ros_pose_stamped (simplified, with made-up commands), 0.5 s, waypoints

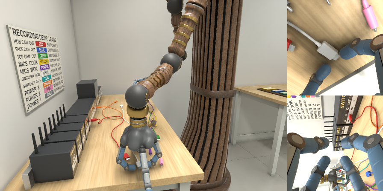R 442 -4 176, 85 50 -15, -45 56 -69, 38, tips 0 -29 179, 29 0 179, 0 28 179, -28 0 179. L 498 610 8, 0 0 -100, -100 -6 0, 31, tips 0 25 163, 146 0 157, 0 -25 163, -144 0 159. Base. Camera 556 1164 436, -14 -96 -25, -99 15 -3
right_pose: {position: {x: 0.4416, y: -0.0041, z: 0.1756}, orientation: {x: -0.460, y: 0.603, z: -0.080, w: 0.647}}
right_gripper: {position: 0.0379}
right_thumb: {thumb_x: 0.0000, thumb_y: -0.0292, thumb_z: 0.1789}
right_index: {index_x: 0.0285, index_y: 0.0000, index_z: 0.1789}
right_middle: {middle_x: 0.0001, middle_y: 0.0283, middle_z: 0.1790}
right_ring: {ring_x: -0.0280, ring_y: 0.0004, ring_z: 0.1788}
left_pose: {position: {x: 0.4981, y: 0.6099, z: 0.0077}, orientation: {x: 0.730, y: -0.684, z: 0.000, w: 0.000}}
left_gripper: {position: 0.0309}
left_thumb: {thumb_x: 0.0000, thumb_y: 0.0251, thumb_z: 0.1632}
left_index: {index_x: 0.1464, index_y: 0.0000, index_z: 0.1573}
left_middle: {middle_x: -0.0001, middle_y: -0.0254, middle_z: 0.1627}
left_ring: {ring_x: -0.1445, ring_y: -0.0001, ring_z: 0.1590}
base: {forward: 0.0000, left: 0.0000, turn_left: 0.000}

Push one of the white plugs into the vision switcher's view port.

right_pose: {position: {x: 0.4413, y: -0.0045, z: 0.1757}, orientation: {x: -0.459, y: 0.603, z: -0.080, w: 0.647}}
right_gripper: {position: 0.0382}
right_thumb: {thumb_x: 0.0000, thumb_y: -0.0288, thumb_z: 0.1793}
right_index: {index_x: 0.0286, index_y: 0.0000, index_z: 0.1793}
right_middle: {middle_x: 0.0001, middle_y: 0.0287, middle_z: 0.1791}
right_ring: {ring_x: -0.0283, ring_y: 0.0004, ring_z: 0.1782}
left_pose: {position: {x: 0.4975, y: 0.6258, z: 0.0548}, orientation: {x: 0.729, y: -0.684, z: 0.001, w: 0.000}}
left_gripper: {position: 0.0312}
left_thumb: {thumb_x: 0.0000, thumb_y: 0.0251, thumb_z: 0.1635}
left_index: {index_x: 0.1468, index_y: 0.0000, index_z: 0.1573}
left_middle: {middle_x: 0.0000, middle_y: -0.0257, middle_z: 0.1631}
left_ring: {ring_x: -0.1466, ring_y: -0.0001, ring_z: 0.1569}
base: {forward: 0.0001, left: 0.0000, turn_left: 0.000}
